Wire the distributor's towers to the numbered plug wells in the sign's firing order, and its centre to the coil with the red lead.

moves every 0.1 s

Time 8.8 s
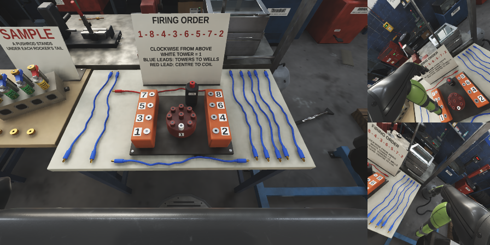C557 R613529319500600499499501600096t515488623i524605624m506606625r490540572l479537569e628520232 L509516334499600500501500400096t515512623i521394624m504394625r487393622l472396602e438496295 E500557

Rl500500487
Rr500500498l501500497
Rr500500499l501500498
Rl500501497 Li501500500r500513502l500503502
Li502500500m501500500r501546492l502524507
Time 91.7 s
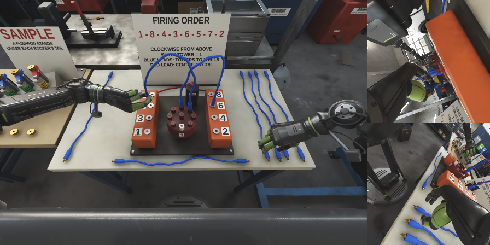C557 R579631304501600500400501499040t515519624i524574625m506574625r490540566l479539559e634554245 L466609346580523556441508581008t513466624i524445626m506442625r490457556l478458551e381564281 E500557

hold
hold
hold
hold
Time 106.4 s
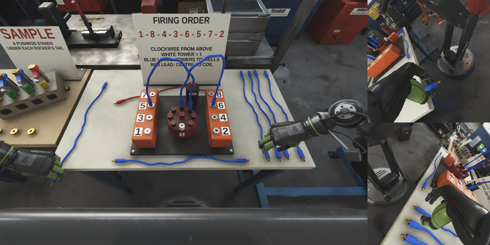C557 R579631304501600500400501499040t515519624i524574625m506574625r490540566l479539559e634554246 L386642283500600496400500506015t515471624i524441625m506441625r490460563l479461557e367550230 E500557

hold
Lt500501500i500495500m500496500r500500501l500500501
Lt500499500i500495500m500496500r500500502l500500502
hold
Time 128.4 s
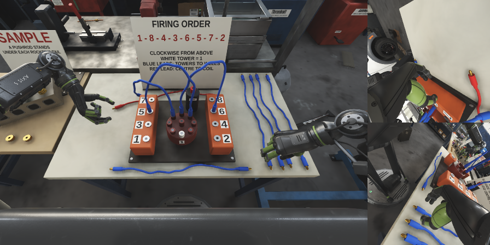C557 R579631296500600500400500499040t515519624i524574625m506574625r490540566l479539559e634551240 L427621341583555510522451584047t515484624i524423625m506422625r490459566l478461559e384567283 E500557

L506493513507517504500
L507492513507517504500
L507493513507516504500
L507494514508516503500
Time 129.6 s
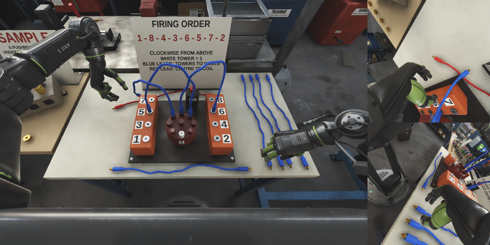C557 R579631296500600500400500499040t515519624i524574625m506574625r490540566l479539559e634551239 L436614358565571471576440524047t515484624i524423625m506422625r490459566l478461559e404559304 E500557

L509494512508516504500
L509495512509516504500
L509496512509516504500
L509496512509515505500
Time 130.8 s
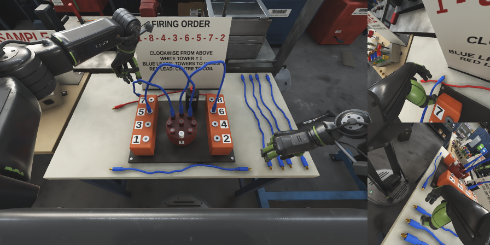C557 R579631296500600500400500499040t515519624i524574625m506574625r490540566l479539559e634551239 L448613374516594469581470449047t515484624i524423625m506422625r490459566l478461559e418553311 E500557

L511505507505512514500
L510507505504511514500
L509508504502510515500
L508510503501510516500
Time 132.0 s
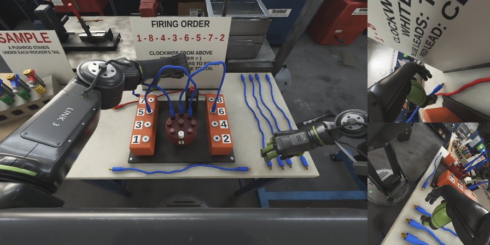C557 R579631296500600500400500499040t515519624i524574625m506574625r490540566l479539559e634551239 L455627379440576473556515419047t515484624i524423625m506422625r490459566l478461559e453565314 E500557

L497509497495503512500e525523490
L497507497496502509500e520518491
L498503497498502505500e511511495
hold
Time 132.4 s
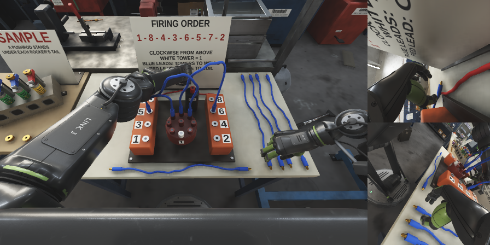C557 R579631296500600500400500499040t515519624i524574625m506574625r490540566l479539559e634551239 L454629378429565471551517416047t515484624i524423625m506422625r490459566l478461559e461572311 E500557

L498499499
hold
hold
hold
hold
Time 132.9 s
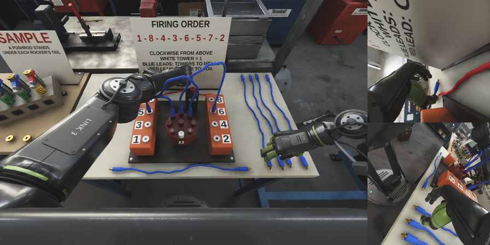C557 R579631296500600500400500499040t515519624i524574625m506574625r490540566l479539559e634551239 L454630378429565471550518415047t515484624i524423625m506422625r490459566l478461559e461572311 E500557

hold
L498499498
hold
L498499498
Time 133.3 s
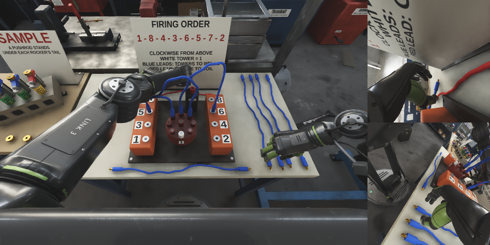C557 R579631296500600500400500499040t515519624i524574625m506574625r490540566l479539559e634551239 L454630378429565471550518415047t515484624i524423625m506422625r490459566l478461559e460572311 E500557

hold
hold
L499497498501499495500
L499494499503498490500
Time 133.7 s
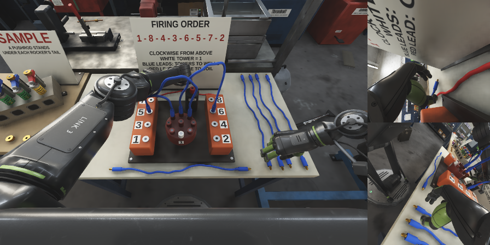C557 R579631296500600500400500499040t515519624i524574625m506574625r490540566l479539559e634551239 L453630378433568472552516416047t515484624i524423625m506422625r490459566l478461559e458571312 E500557

L498492500504497487500
L497493499504497485500
L497493499505496484500
L497493499505496483500e469495501
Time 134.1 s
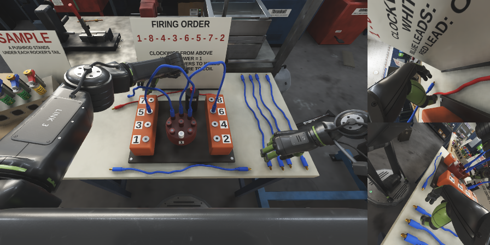C557 R579631296500600500400500499040t515519624i524574625m506574625r490540566l479539559e634551239 L454628378452584474559509420047t515484624i524423625m506422625r490459566l478461559e445566314 E500557

L497493499504496483500
L496494499504495483500
L496494500504494483500
L495494500503494483500
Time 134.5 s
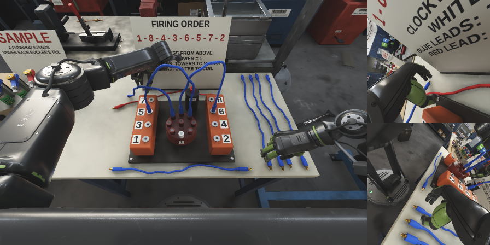C557 R579631296500600500400500499040t515519624i524574625m506574625r490540566l479539559e634551239 L454626378477594477566498425047t515484624i524423625m506422625r490459566l478461559e432564314 E500557

L495494499503493484500
L494494499503492485500
L493495499503491485500
L492495499502489486500
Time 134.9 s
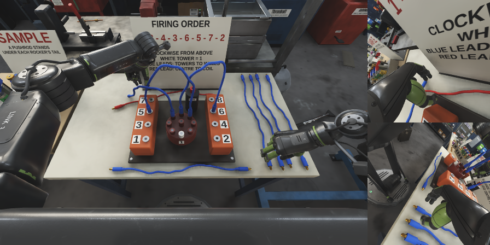C557 R579631296500600500400500499040t515519624i524574625m506574625r490540566l479539559e634551239 L452624379502598480573485434047t515484624i524423625m506422625r490459566l478461559e423564311 E500557

L492496499502487489500
L491496499501485492500
L491496499500484496500
L491496499500483499500
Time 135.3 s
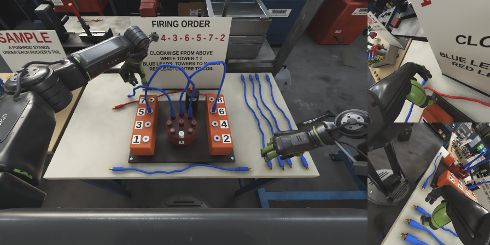C557 R579631296500600500400500499040t515519624i524574625m506574625r490540566l479539559e634551239 L449622379516597483585478452047t515484624i524423625m506422625r490459566l478461559e420564310 E500557

L492496498500483502500
L492497498500483504500
L491498498500483505500
L490499498501483505500
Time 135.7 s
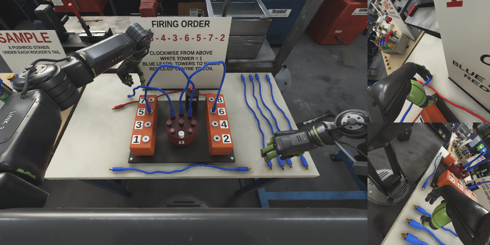C557 R579631296500600500400500499040t515519624i524574625m506574625r490540566l479539559e634551239 L446622379514598488596483476047t515484624i524423625m506422625r490459566l478461559e423564312 E500557

L489499498501483503500
L488499497501483500500
L488500497502484495500
L486502496502486492500
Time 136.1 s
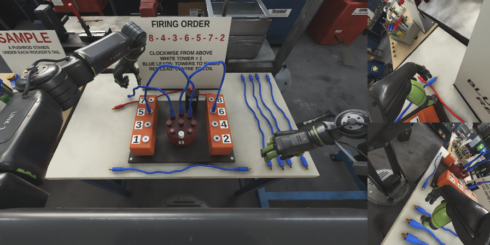C557 R579631296500600500400500499040t515519624i524574625m506574625r490540566l479539559e634551239 L441622378519598494598481500047t515484624i524423625m506422625r490459566l478461559e424564312 E500557

L482504494501490492500
L480507493501493494500
L485514493501497496500
L492519493
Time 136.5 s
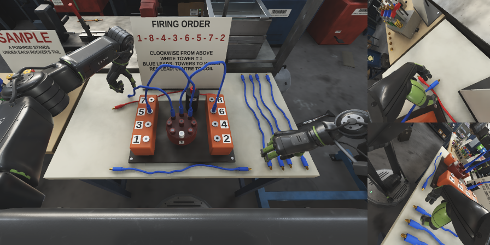C557 R579631296500600500400500499040t515519624i524574625m506574625r490540566l479539559e634551239 L435627376527596497596473508047t515484624i524423625m506422625r490459566l478461559e417566309 E500557

L496513495
hold
hold
hold
hold
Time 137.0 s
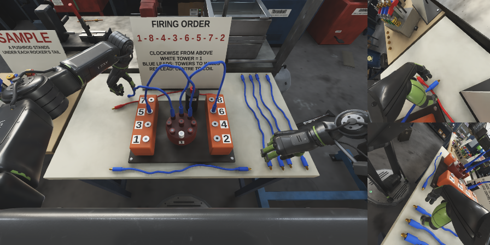C557 R579631296500600500400500499040t515519624i524574625m506574625r490540566l479539559e634551239 L435629375527596497596473508047t515484624i524423625m506422625r490459566l478461559e415568308 E500557

L498506498497499497500t500495500i500505500m500505500
L498512498494499494500
L498514498492499493500t500495500i500505500
L498512498492499493500t500496500i500505500m500505500
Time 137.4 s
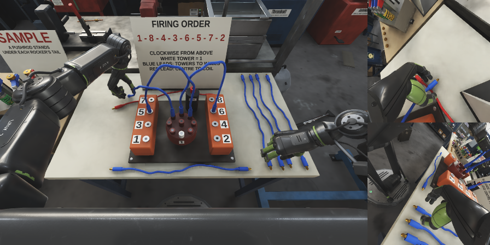C557 R579631296500600500400500499040t515519624i524574625m506574625r490540566l479539559e634551239 L434634374535593489593466512037t515479624i524428625m506427625r490459566l478461559e419569309 E500557

L498508498493500493500t500496500i500505500
L498504499494500494500t500496500i500505500m500504500
L498501499496499496500t500496500i500505500m500505500
L499500499t500496500i500505500
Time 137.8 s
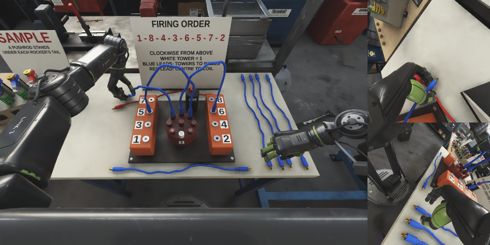C557 R579631296500600500400500499040t515519624i524574625m506574625r490540566l479539559e634551239 L434636374542589482590460516027t515475624i524434626m506433625r490459566l478461559e426569311 E500557

Lt500496500i500505500m500505500
Lt500496500i500506500m500505500
Lt500495500i500506500
Lt500495500i500502500m500505500
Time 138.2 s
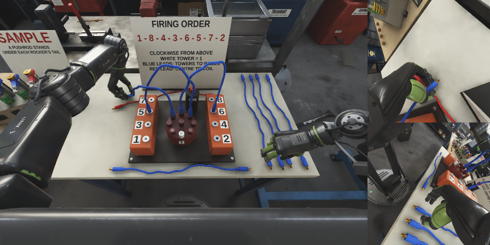C557 R579631296500600500400500499040t515519624i524574625m506574625r490540566l479539559e634551239 L434636374542589482590460516018t515472625i525439626m506438625r490459566l478461559e427569311 E500557

Lt500501500i499500499m500505500
Lt500501500m500505500
Lm500505500
L499499498m500505500
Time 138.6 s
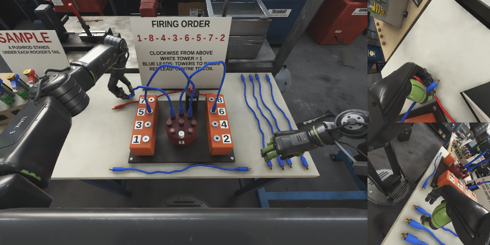C557 R579631296500600500400500499040t515519624i524574625m506574625r490540566l479539559e634551239 L434636374542589482590460516016t515472625i523438625m506444625r490459566l478461559e427569311 E500557

Lm500505500
Lt500497499i500499500m500503500
Lt501491498i500502499m500501498
Lt501486496i499505499m500503497r500500497l501499498
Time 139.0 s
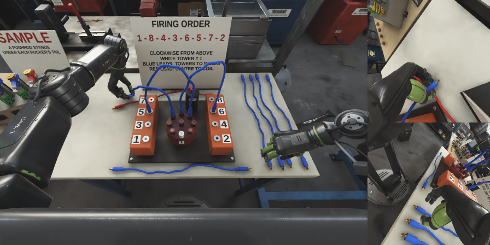C557 R579631296500600500400500499040t515519624i524574625m506574625r490540566l479539559e634551239 L434636374542589482590460516013t515470624i523439625m506446625r490459566l478461559e427569311 E500557

Lt501484495i499506498m500506496
Lt501486496l501499497
Lt501488497i499506498m499508496r500500497l501500498
Ll501500498
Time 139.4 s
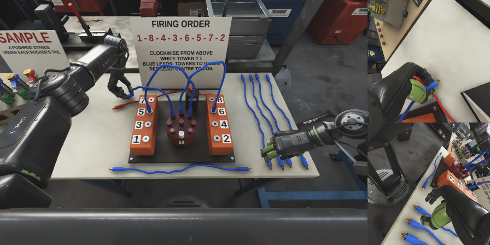C557 R579631296500600500400500499040t515519624i524574625m506574625r490540566l479539559e634551239 L434636374542589482590460516011t515468624i523439625m506445625r490459562l479460556e427569311 E500557

Lr500500497l500500498
Lr500500497l500500498
hold
Lt501486496r500499497l500499498
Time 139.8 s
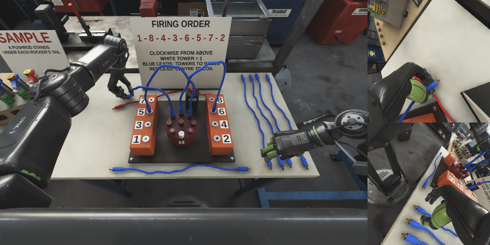C557 R579631296500600500400500499040t515519624i524574625m506574625r490540566l479539559e634551239 L434636374542589482590460516011t515468624i523440625m506446625r490460559l479460554e427569311 E500557

L499494497500498498500t503473489i498513495m499514492r500499498
L499488496499494496500t505459478i497520491m499521487
L498485494499489494500t506457476i497522490m500522486r500499499l500499499
L499485490498487492500i497523489r500499499
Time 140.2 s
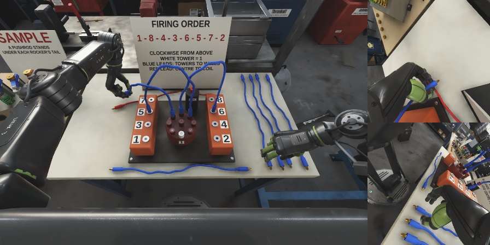C557 R579631296500600500400500499040t515519624i524574625m506574625r490540566l479539559e634551239 L434632373550586486585455527007t516466623i523440625m505447624r490458557l478459552e423568310 E500557

L499487487497486491500m500522486l500499499
L500488486497485490500t504459477r500499499l500500499
L501489484497485490500t505458476i493520491
L502489482496485490500
